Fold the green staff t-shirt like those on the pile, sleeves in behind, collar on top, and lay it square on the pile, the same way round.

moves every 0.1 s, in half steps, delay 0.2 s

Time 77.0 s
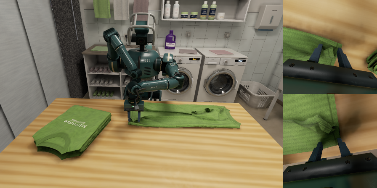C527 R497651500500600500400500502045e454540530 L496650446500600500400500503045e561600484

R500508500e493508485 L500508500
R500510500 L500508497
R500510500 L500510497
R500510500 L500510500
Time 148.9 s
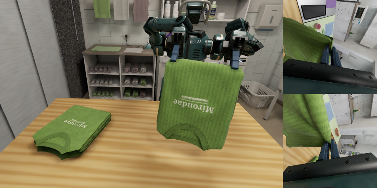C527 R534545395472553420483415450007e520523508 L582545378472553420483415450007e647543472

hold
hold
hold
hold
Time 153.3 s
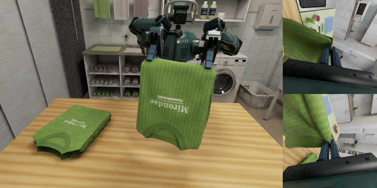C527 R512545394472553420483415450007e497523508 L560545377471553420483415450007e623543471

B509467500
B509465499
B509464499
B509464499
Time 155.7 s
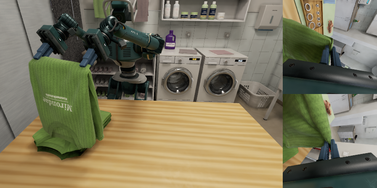C527 R409545395471553420482415450007e396523508 L457545377471553420482415450007e521543471

B507473499
B506475500
B506477500
B506479500
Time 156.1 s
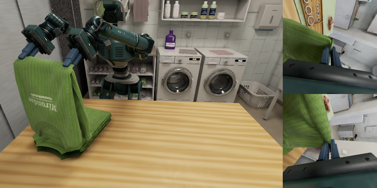C527 R394545395471553420482415450007e382523508 L442545377471553421482415450007e508543470

B505481500
B504483500
B504485499
B503487499
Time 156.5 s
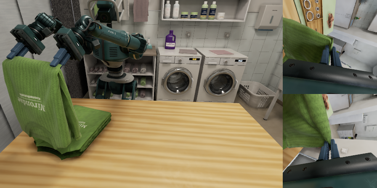C527 R384545395471553420482415450007e372523508 L432545377471553421482415450007e498543470

B503489500
B502492500
B502494500
B501496500
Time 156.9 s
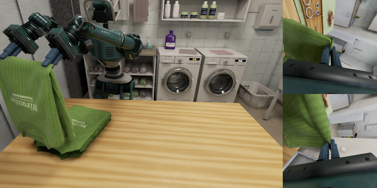C527 R378545395471553420482415450007e366524509 L427545377470553421482415450007e492543470

hold
hold
hold
hold
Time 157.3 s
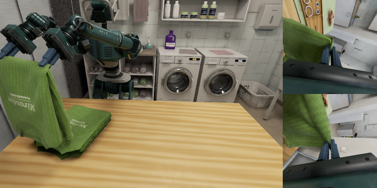C527 R376545395471553420482415450007e364523508 L424545377470553421482415450007e490543470

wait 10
R500500500 L500500500
R499506498 L502504499
R499512498 L502510499
R499516496 L502514499499498498500
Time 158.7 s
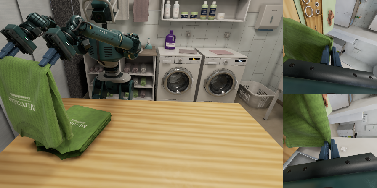C527 R376545395471553420482415450007e364524508 L424545377470553421482415450007e490543470

R499516496500498500500 L500516497
R499518496 L500520497500498500500
R499522496500498500500 L502522499
R502524496 L502524499500498500500
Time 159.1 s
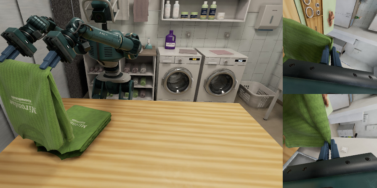C527 R376548394472553420482415450007e364525508 L424548377471553420482415450007e491544470

R500524497500498500500 L503524500
R500526497 L501526502500498500500
R500528497 L501528502
R503530500 L501528502
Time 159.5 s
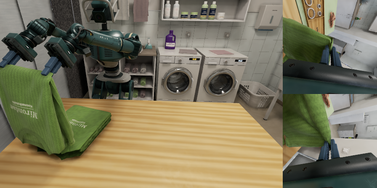C527 R376553393473553420483415450007e363527507 L425553377472553420482415450007e492547470

R502528503 L504528502
R503528510 L505530509
R505530516 L505530516
R506528521 L507528522
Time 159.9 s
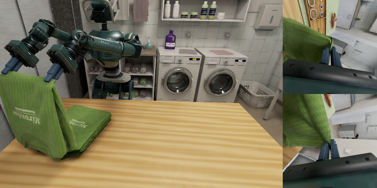C527 R376559393473553420483415450007e362528507 L425559377473553420483415450007e494550469

R507526522 L509528524
R507524525 L509526524
R508524527498500501500 L507524525
R510524528 L508522527498500501500e532506505
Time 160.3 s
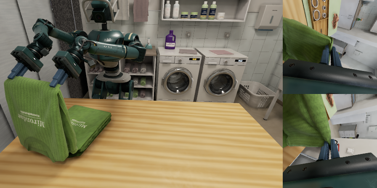C527 R378566397473553420483415450007e358528508 L427566381473553420483415450007e500554469

R510522528 L511522530
R510520528498500501500 L511520530498500501500
R508520529 L510522528
R507522528 L510522525498500501500
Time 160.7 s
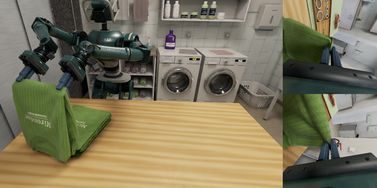C527 R380571403473552419483415450007e355526510 L429571387473552419483415450007e507556470

R508522527498500501500 L508520527
R510520525 L508520527
R509520524e498494504 L509522524
R507520522e498494504 L507520522
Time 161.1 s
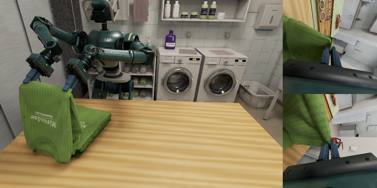C527 R381576410473551419484414451007e353525512 L431576393472551419484414451007e512559471

R507518522e497498502 L509518521
R506516521498500501500e495500504 L508518519498500501500
R506516518e497500502 L506518521
R506516518 L506514518
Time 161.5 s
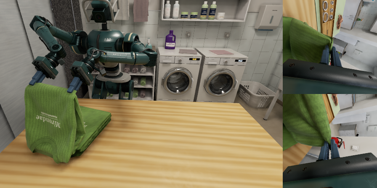C527 R383580415472551419484414452007e352524512 L432580398472551419484414451007e516562472

R505514516 L505512516
R504512515 L504514515
R504512512 L504512512
R503510510 L505508509
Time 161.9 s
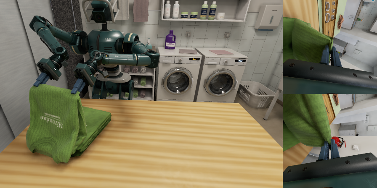C527 R385583419472550418484414452007e352524513 L434583402472551418484414452007e519564473

R502508509 L502506509
R501504504 L501504504
L501502502
hold
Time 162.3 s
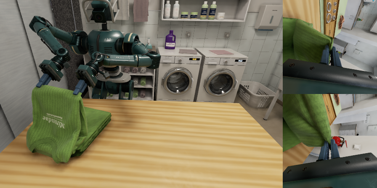C527 R385586421472551418484414452007e351525512 L434585404472551418484414452007e521565474

hold
hold
L500500500498498501500
hold
hold
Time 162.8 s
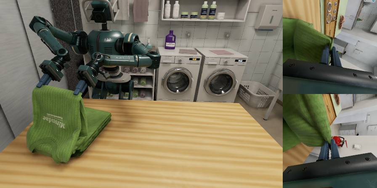C527 R385586421472551418484414452007e351525512 L435586405472551418484414452007e521565474

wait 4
R501504504497498500500 L501502504499500498500
R505506509 L502506509
R504510512 L503510510
R504510512 L506512511
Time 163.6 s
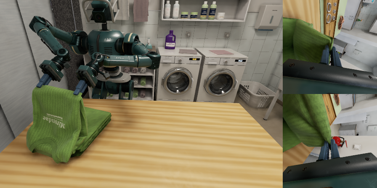C527 R386586421473550418484413453007e351525513 L435586405473550418484413453007e521565474

R504514515 L506514513
R505516516 L505514516
R505516519 L506516518498500501500
R506518521 L508518519
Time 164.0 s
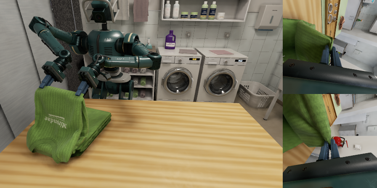C527 R386588424473550417484413453007e350526512 L435588407473550418484413453007e522566475

R506520521498500501500 L509520521
R507522522 L507520522
R509522524e506502495 L506524523
R509522524 L509524524498500501500
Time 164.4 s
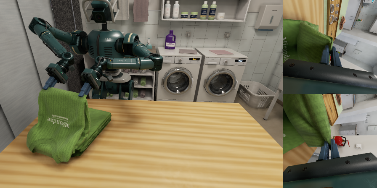C527 R388593429473549417484413453007e350527512 L437593412473549417484413453007e525569476

R510524525498500501500 L511524524
R510526525 L510524525
R508528527 L508526527
R508526527 L508528527497500500500
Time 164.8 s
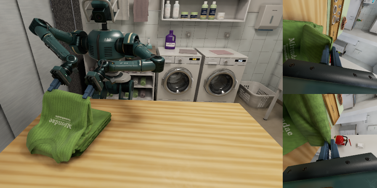C527 R389597433473549417485413454007e351528511 L439597417472549417485413454007e528572478

R508526527 L508528527e511506507
R510528528498500501500 L510528528e509510508
R510530528 L510526528e510514510
R511530527 L510528528e510514510
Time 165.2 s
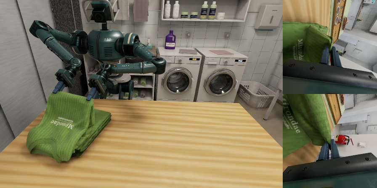C527 R392604440473548417485413454007e352531509 L441604423472548417484412455007e530574480

R508530527 L508530527
R508528527 L510530525
R508530527 L510530528498500501500
R510530528497500500500 L510530528
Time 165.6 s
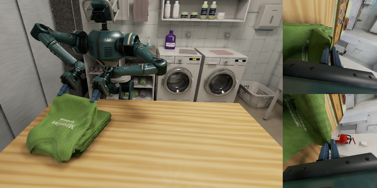C527 R394610446473548416485412455007e354535507 L443610429472548417484412455007e533577482

R511528527e518518488 L508528527
R508528527 L510528525
R508528527 L510528525
R509526524 L510526525498498501500
